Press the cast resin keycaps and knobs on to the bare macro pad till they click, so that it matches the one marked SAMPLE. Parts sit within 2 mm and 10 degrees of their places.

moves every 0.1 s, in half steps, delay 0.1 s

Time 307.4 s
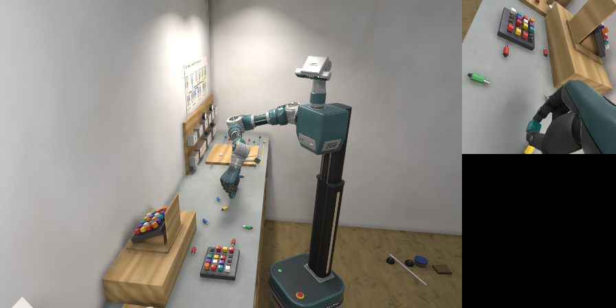C522 R500685574500600500447500415004t516532624i516559626m507545563r490543556l478541551e509630680

R508498386500478500500
R508498386500478500500
R507500384499478502500
R507504384499478502500e515496390
R505510384498478501500e523494388
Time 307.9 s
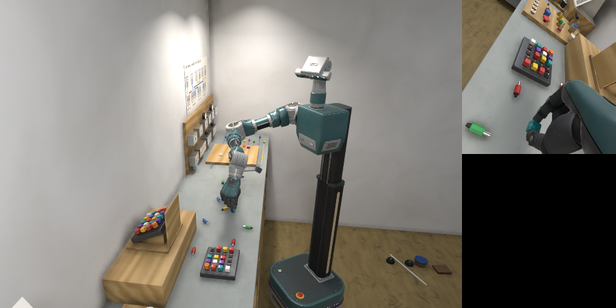C522 R501686543500600500465500406004t516532624i516559626m507545563r490543556l478541551e507630651

R505516393498478501500e531500394
R506520409498482501500e536512407
R505522434498486501500
R502522464499492502500
R501516487499496502500
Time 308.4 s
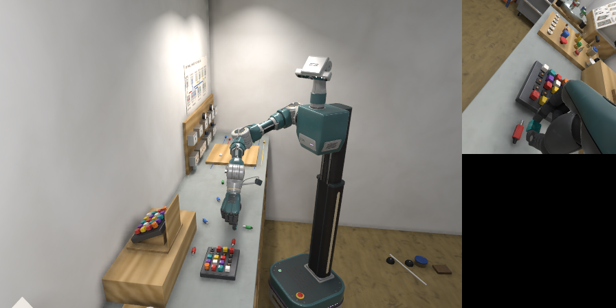C522 R502690520500600500481500402004t516532624i516559626m507545563r490543556l478541551e515631626

R501508498
R502502501500500500500
R502500501
hold
R498494499
R488488493
